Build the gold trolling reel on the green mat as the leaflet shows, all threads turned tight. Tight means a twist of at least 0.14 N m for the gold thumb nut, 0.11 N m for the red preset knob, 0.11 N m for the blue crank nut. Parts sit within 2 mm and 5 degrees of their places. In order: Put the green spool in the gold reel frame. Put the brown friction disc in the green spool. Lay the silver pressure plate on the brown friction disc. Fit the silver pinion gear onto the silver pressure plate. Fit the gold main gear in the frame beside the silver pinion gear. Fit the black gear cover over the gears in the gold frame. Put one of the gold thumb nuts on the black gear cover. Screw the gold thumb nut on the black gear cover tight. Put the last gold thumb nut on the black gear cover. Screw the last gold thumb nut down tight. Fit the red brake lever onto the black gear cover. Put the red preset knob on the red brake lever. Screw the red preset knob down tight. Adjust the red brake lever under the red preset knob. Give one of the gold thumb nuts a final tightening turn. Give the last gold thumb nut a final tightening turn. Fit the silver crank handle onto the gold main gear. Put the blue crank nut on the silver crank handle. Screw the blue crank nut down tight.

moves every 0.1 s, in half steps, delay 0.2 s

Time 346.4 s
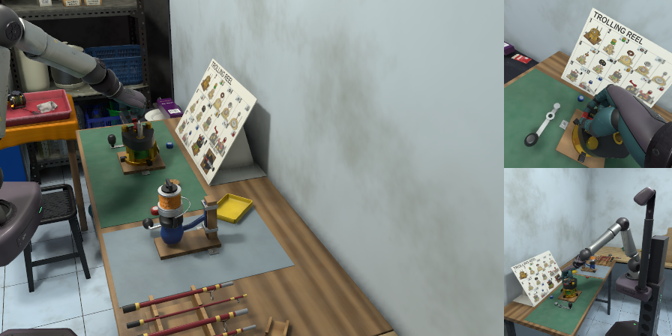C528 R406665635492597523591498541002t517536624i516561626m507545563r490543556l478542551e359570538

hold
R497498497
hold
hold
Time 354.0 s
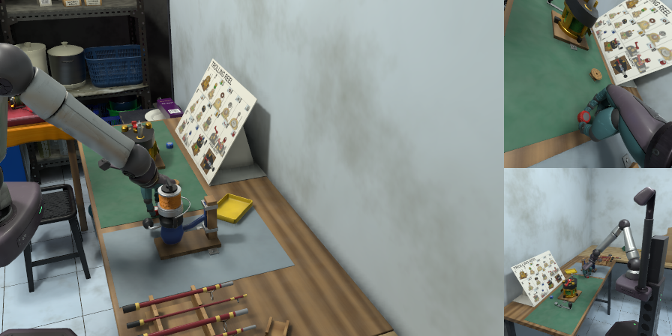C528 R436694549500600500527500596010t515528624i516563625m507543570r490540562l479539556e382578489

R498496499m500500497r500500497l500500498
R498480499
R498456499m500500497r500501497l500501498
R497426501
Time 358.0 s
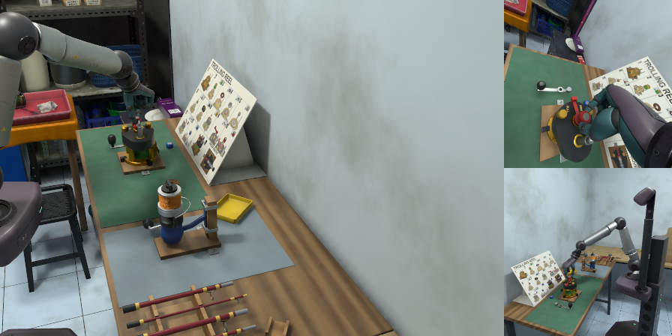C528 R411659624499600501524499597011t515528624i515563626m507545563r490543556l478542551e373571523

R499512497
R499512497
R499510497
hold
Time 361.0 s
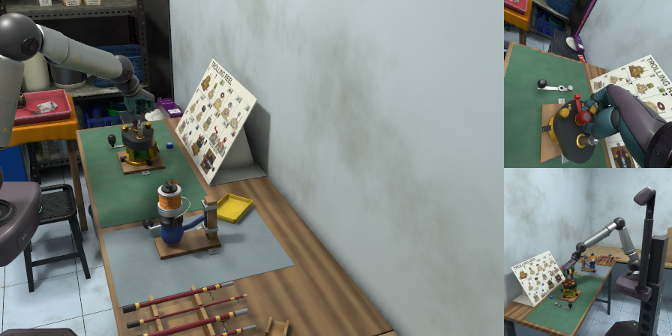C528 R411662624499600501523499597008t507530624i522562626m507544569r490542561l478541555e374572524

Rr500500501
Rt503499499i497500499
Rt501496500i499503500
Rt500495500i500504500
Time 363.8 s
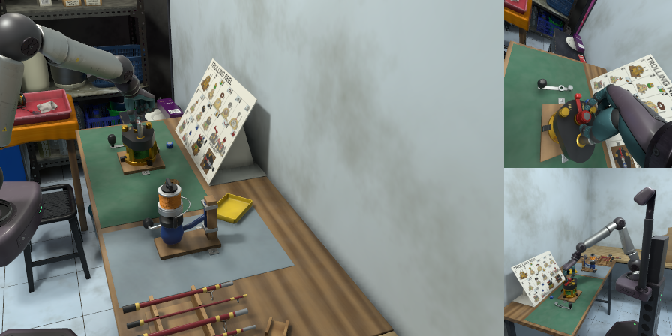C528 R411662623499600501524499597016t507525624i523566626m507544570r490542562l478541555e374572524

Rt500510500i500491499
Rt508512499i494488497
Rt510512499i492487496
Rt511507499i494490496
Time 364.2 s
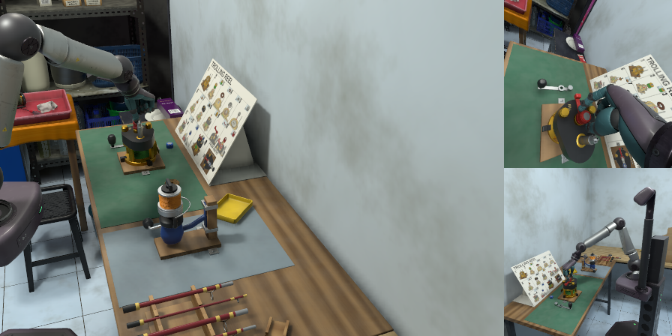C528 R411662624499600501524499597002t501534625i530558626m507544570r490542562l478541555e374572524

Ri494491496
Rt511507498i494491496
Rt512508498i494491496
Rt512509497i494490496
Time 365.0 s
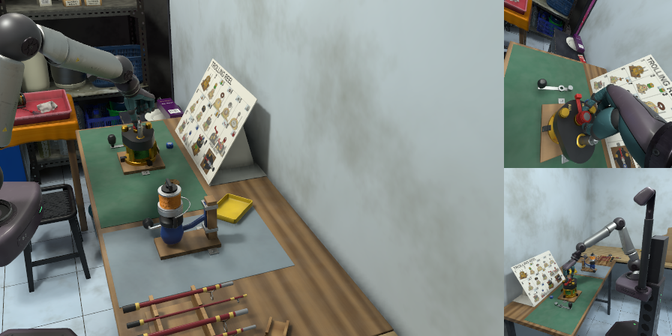C528 R411662624499600501523499597010t510529625i519563626m507544570r490542562l478541555e374572524

Rt503499499i498501499
Rt501496499i498504499
Rt499496500i500504500
Rt494498500i505502500
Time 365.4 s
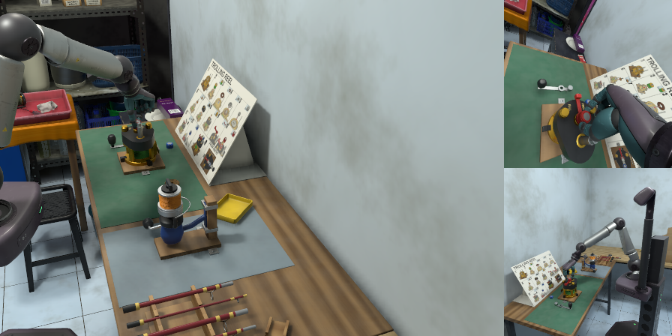C528 R411662624499600501523499597014t515527624i515566626m507544570r490542562l478541555e374572524

Rt488502500i511498500
Rt486506500i514494500
Rt489508500i511492500
Rt497509500i504491499
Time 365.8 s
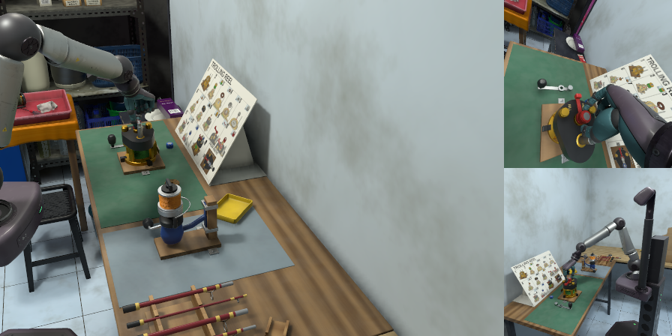C528 R411662623499600501524499597014t504526624i526565626m507544570r490542562l478541555e374572524

Rt505511499i496489497
Rt510512498i493487496
Rt511507499i493490497
hold
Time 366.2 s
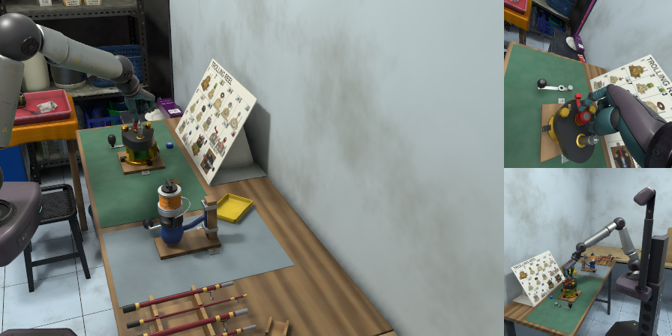C528 R411662624499600501524499597002t501534624i529558625m507544570r490542562l478541555e374572524

Rt511507499
Rt511508498i494491496
Rt512508498i494490496
Rt512509497i493490495
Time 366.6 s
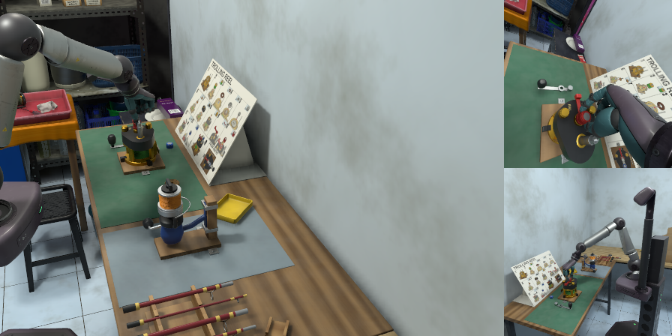C528 R411662624499600501523499597005t504532624i526559626m507544570r490542562l478541555e374572524

Rt512511497i494489496
Rt511512497i494488496
Rt510513496
Rt504499499i497500499
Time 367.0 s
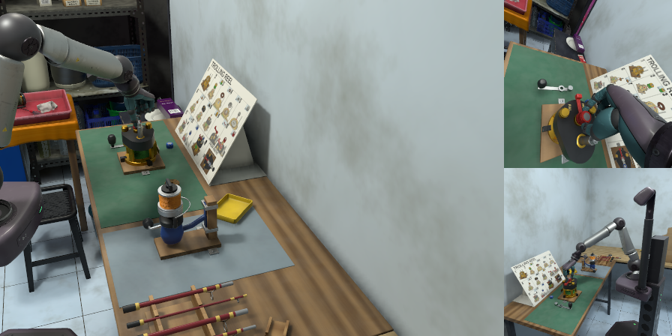C528 R411662624499600501523499597011t511528625i518563626m507544570r490542562l478541555e374572524

Rt502496499i500503499
Rt500495500i500504500
Rt496497500i503502500
Rt491500500i509499500
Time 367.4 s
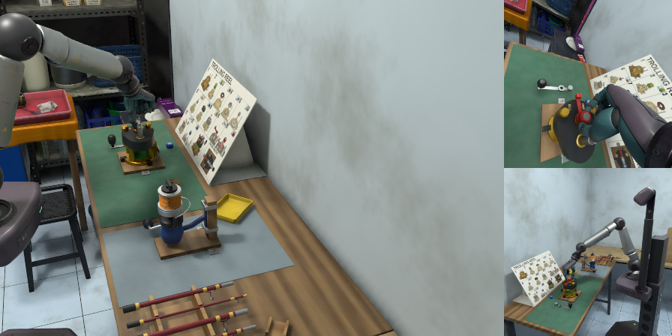C528 R411662624499600501524499597016t515525624i515567626m507545570r490542562l478541555e374572524

Rt486505500i514495500
Rt486508500i513493500
Rt493509500i507492500
Rt502510499i499490498
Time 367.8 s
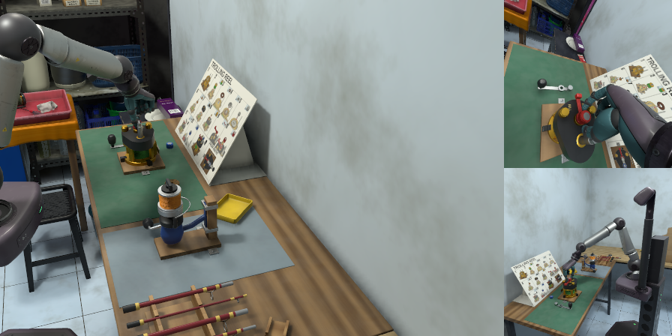C528 R411662623499600501524499597012t501527624i529563626m507544570r490542562l478541555e374572524

Rt509512499i493488497
Rt510512499i492487496
Rt511507500i494490497
Rt511507499i495491496
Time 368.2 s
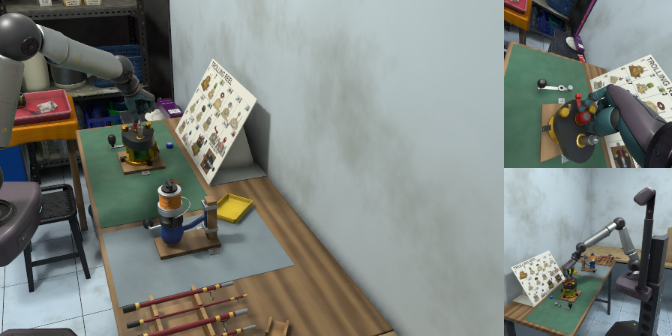C528 R411662624499600501524499597002t501534624i528558626m507544570r490542562l478541555e374572524

Rt512507498i494491496
Rt512508498i493491496
Rt512509497i493490496
Rt512510497i494489496
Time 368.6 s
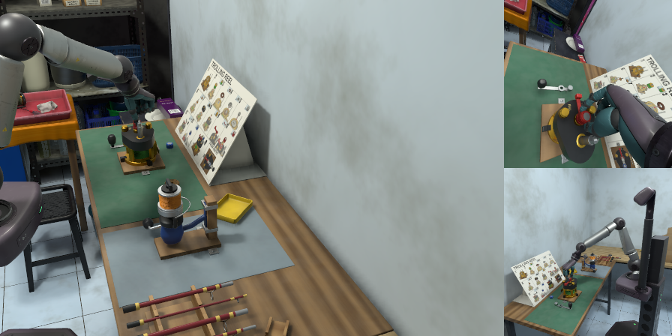C528 R411662624499600501523499597006t505531624i525561626m507544570r490542562l478541555e374572524

Rt512511497i495488496
Rt510512496i496487495
Rt509513496i498487496
Rt502498499i498502499
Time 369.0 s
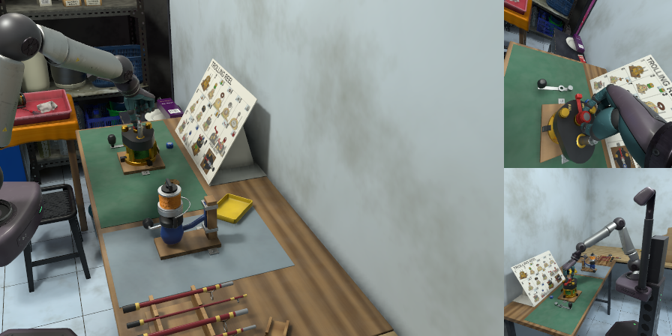C528 R411662624499600501523499597011t512528625i517563626m507544570r490542562l478541555e374572524

Rt501495500i500504500
Rt498496500i501504500
Rt493498500i507501500
Rt487503500i511497500
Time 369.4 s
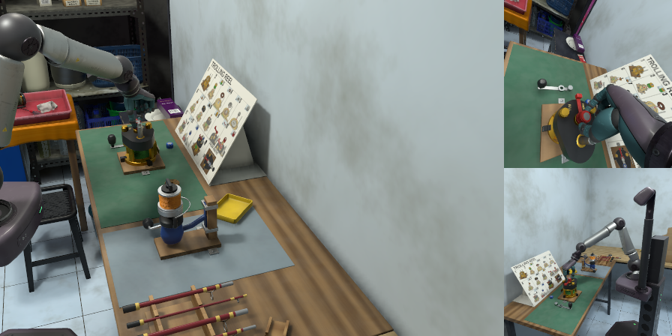C528 R411662623499600501524499597016t515524624i516567626m507544570r490542562l478541555e374572524

Rt485507500i513493500
Rt490508500i509492500
Rt498509500i502491499
Rt507512499i496489497
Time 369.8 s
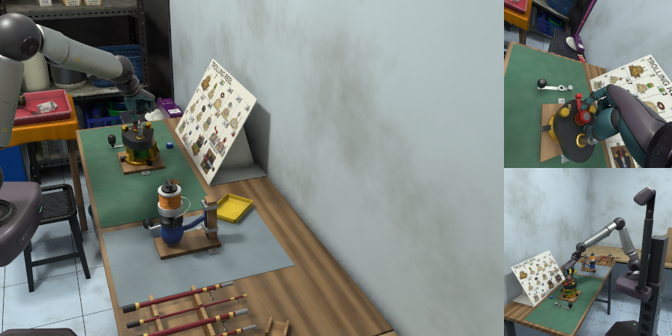C528 R411662623499600501524499597009t499529624i530562626m507544570r490542562l478541555e374572524

Rt510513498i493487496
Rt511507500i494490497
Rt511507499
Ri494491496
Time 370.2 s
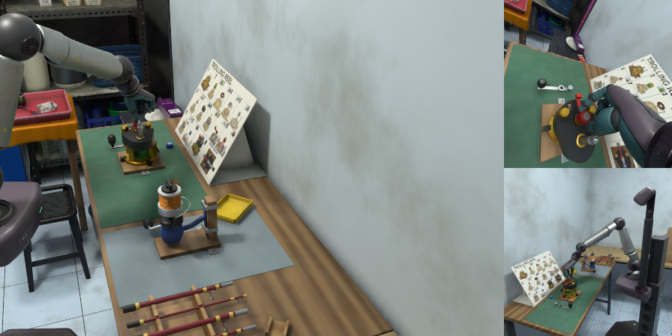C528 R411662624499600501524499597002t501535624i528558626m507544570r490542562l478541555e374572524

Rt511507498i493491496
Rt512508497i493490495
Rt513509497i494490496
Rt512511497i494489496
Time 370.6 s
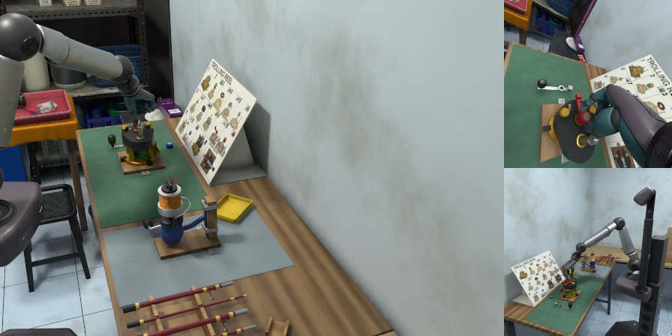C528 R411662624499600501523499597007t505531624i524561626m507544570r490542562l478541555e374572524

Rt511512497
Rt509513496i497487496
Rt504499499i498500499
Rt502496499i499503499
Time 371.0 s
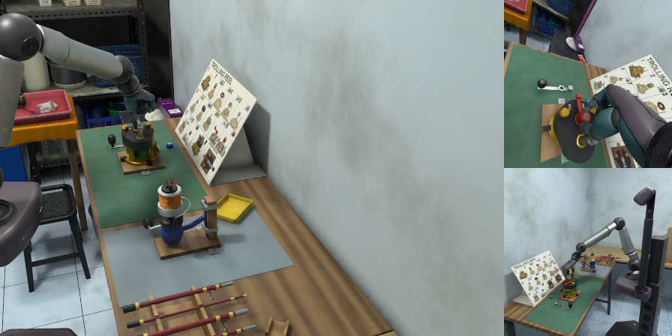C528 R411662624499600501523499597011t513528625i516564626m507544570r490542562l478541555e374572524

Rt500496500i500504500
Rt495497500i504502500
Rt489501500i510499500
Rt486505500i514495500
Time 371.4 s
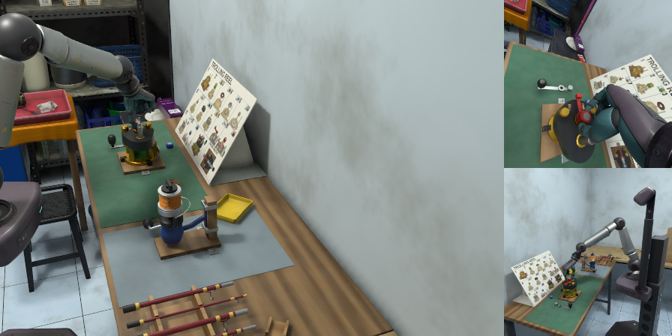C528 R411662623499600501524499597017t514524624i516567626m507544570r490542562l478541555e374572524

Rt487508500i512493500
Rt495509500i505492499
Rt503511499i497489498
Rt510513499i493487497
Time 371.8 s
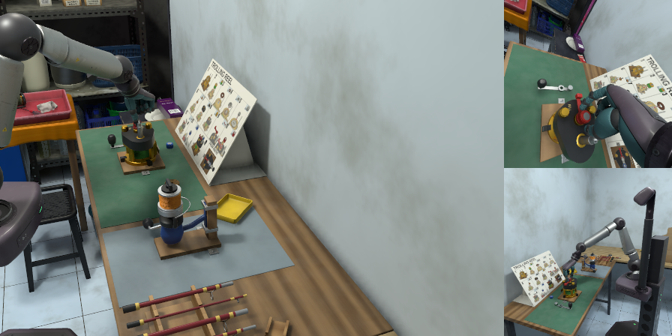C528 R411662623499600501524499597007t499531624i531561626m507544570r490542562l478541555e374572524

Rt511508500
hold
Rt511507499i495491496
Rt511507498i493491496
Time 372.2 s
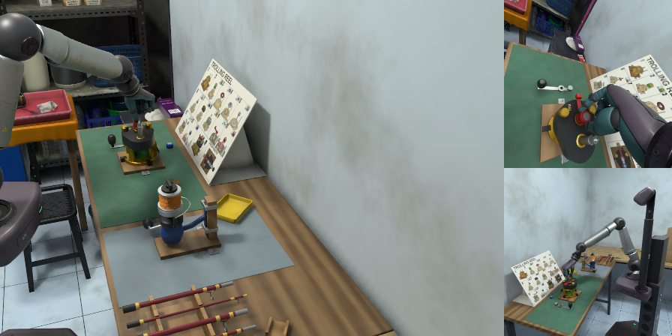C528 R411662624499600501524499597002t502534625i528558626m507544570r490542562l478541555e374572524

Rt512508498
Rt513509497i493490496
Rt513510497i494489496
Rt512511496i494488495
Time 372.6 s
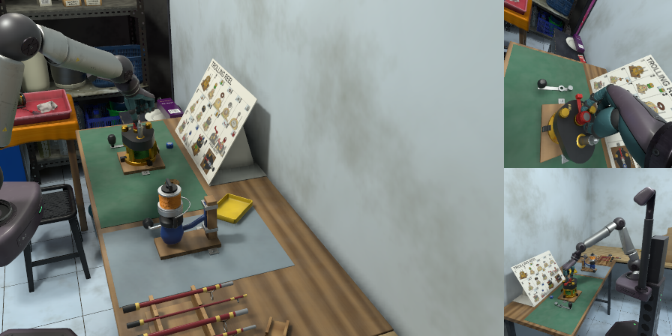C528 R411662624499600501523499597008t506530624i523561626m507544570r490542562l478541555e374572524

Rt510513496i496487496
Rt504500499i497500499
Rt502497500i500502500
Rt500496500i500504500
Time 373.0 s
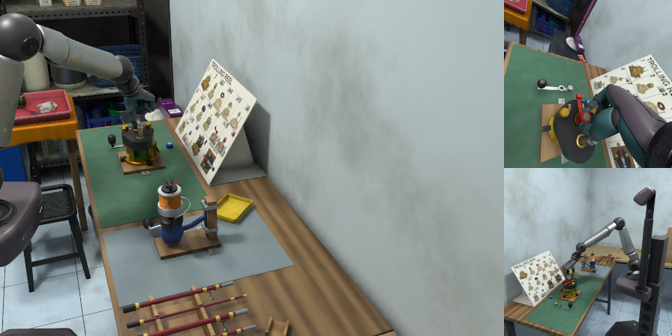C528 R411662624499600501523499597012t514528624i515564626m507544570r490542562l478541555e374572524

Rt498497500i503502500
Rt492499500i508500500
Rt487504500i513496500
Rt485507500i513493500
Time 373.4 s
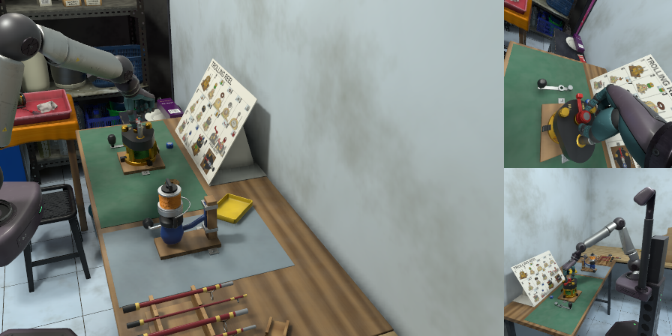C528 R411662623499600501524499597017t512524624i518567626m507545570r490542562l478541555e374572524

Rt491508500i508492499
Rt500510499i500491498
Rt508512499i494488497
Rt510512498i492487496
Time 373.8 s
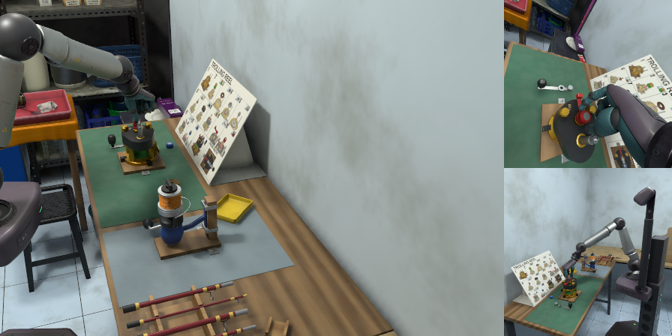C528 R411662624499600501524499597004t499532624i531559626m507544570r490542562l478541555e374572524

Rt511507499i494490497
R499500497
Rt511507499i494491496
Rt512508498
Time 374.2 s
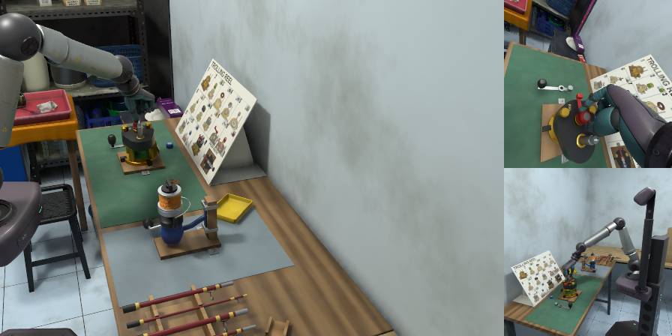C528 R411662624499600501524499597003t502533624i528558626m507544570r490542562l478541555e374572524

Rt513508498i493491496
Rt513510497i494490496
Rt512511497i494489496
Rt511512496i496488496
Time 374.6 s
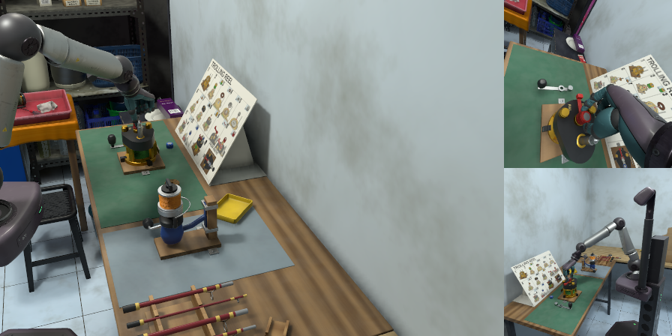C528 R411662624499600501523499597009t507530624i522562626m507544570r490542562l478541555e374572524

Ri497487496
Rt503498500i497501500
Rt501496500i499504500
Rt499496500i501504500
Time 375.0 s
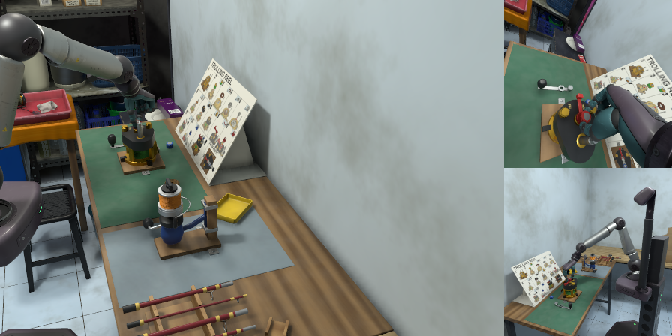C528 R411662624499600501523499597012t515528624i515564626m507544570r490542562l478541555e374572524

Rt495498500i506502500
Rt489502500i511498500
Rt485506500i513494500
Rt488508499i510492499
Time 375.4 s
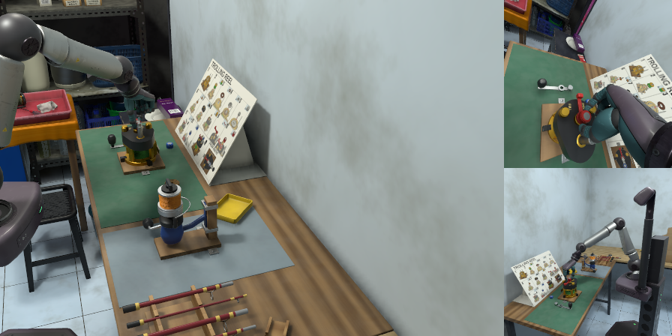C528 R411663623499600501524500597016t510524624i521567626m507544570r490542562l478541555e374572524

Rt496509500i503491499
Rt505511499i497489497
Rt510512499i493487497
Rt511507499i494490497
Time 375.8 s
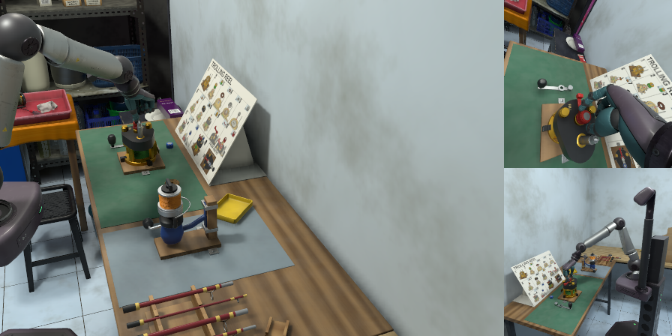C528 R411662624499600501524499597003t500534624i530558626m507544570r490542562l478541555e374572524

Rt511507499
Rt511507499i494491496
Rt512507498i494491496
Rt512508498i493491496
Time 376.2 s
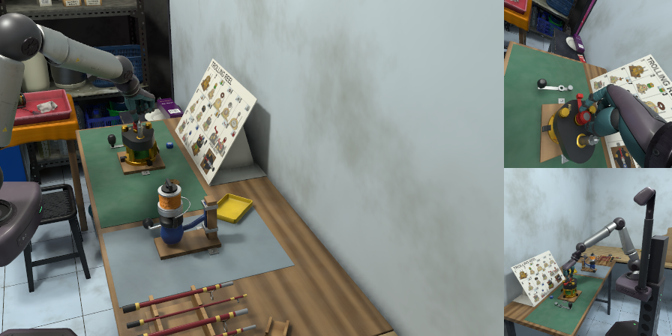C528 R411662624499600501523499597004t503533624i527559626m507545570r490542562l478541555e374572524

Rt513509497i494490496
Ri494489496
Rt511512496
Ri497487496
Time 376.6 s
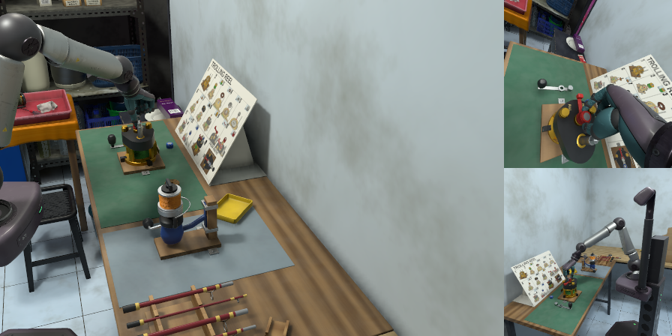C528 R411662624499600501523499597010t509529624i520563626m507544570r490542562l478541555e374572524

Rt504499500i497500500
Rt502497500i498503500
Rt500495500i499504500
Rt497497499i503502499
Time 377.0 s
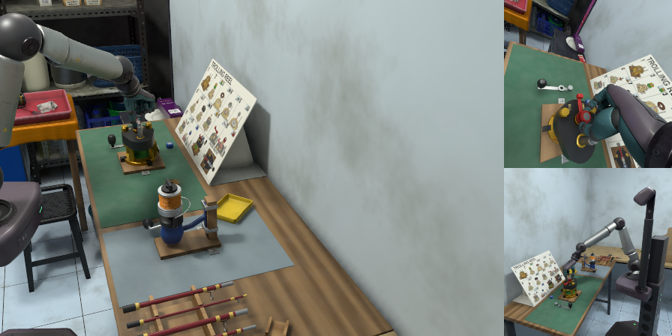C528 R411662624499600501523499597013t515527624i515565627m507545570r490542562l478541555e374572524

Rt491500499i509500499
Rt486505500i513496500
Rt486507500i513493500
Rt493508500i507492499
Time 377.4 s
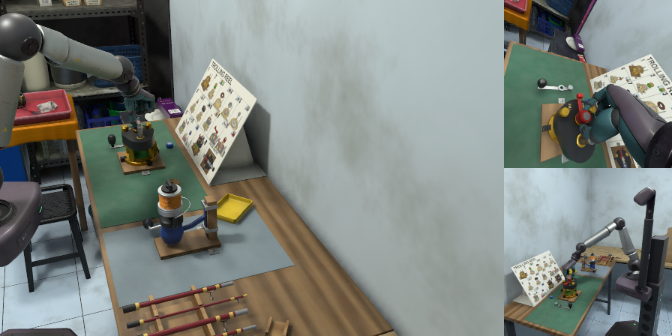C528 R411663623499600501524499597015t506525624i524566626m507544570r490542562l478541555e374572524

Rt502510500i499490498
Rt509513499i494488497
Rt510512499i493487497
Rt510507499i494490497
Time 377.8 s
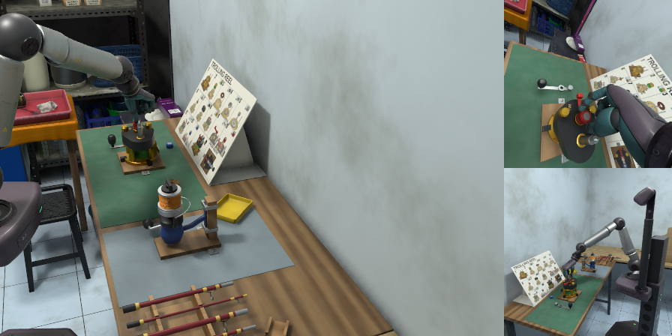C528 R411662624499600501524499597002t501534624i530558625m507544570r490542562l478541555e374572524

Rt511507499i494491497
Ri493491496
Rt512508498i493491496
Rt512509497i493490495
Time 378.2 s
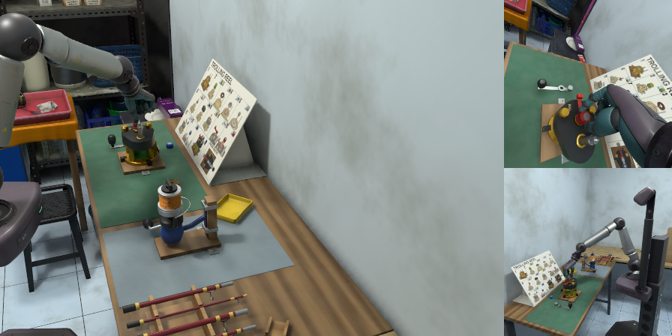C528 R411662624499600501523499597004t503532624i527559626m507544570r490542562l478541555e374572524

Rt512510497i494489496
Rt512511497i495488496
Rt511513496
hold
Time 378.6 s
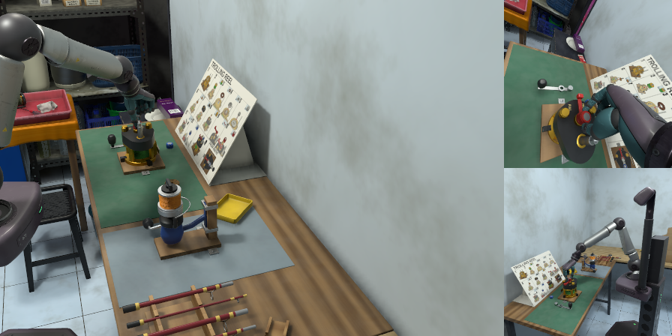C528 R411662624499600501523499597010t510528625i518563626m507544570r490542562l478541555e374572524

Rt502498499i498502499
Rt500495499i499504499
Rt498496500i501504500
Rt493498500i507501500
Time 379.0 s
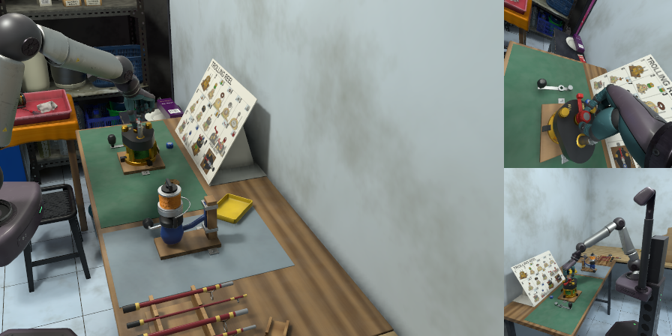C528 R411663624499600501524499597014t515526624i515566626m507545570r490542562l478541555e374572524

Rt488503500i512497500
Rt485507500i513493500
Rt490508500i509492500
Rt499509500i502491499
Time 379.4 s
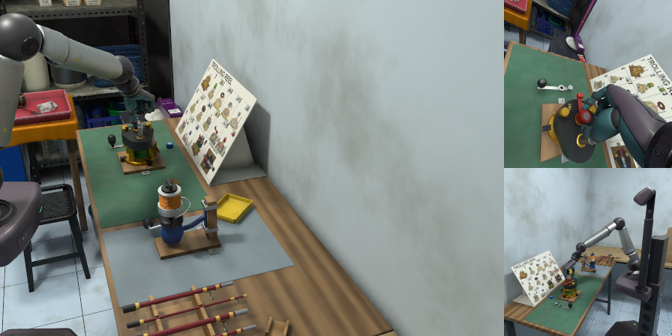C528 R411663623499600501524499597013t503527624i527565626m507545570r490542562l478541555e374572524

Rt507512499i496489497
Rt510512498i493487496
Rt510507500i493490497
Rt510507499
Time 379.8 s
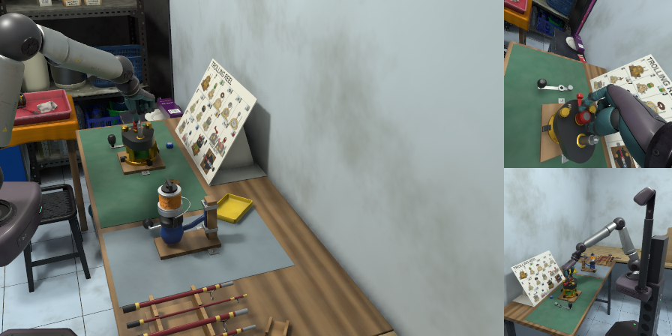C528 R411663624499600501524499597002t501535624i529558626m507544570r490542562l478541555e374572524

Rt511507499i494491496
Rt512508498i494491496
Rt512508498i493490496
Rt512509497i493490496
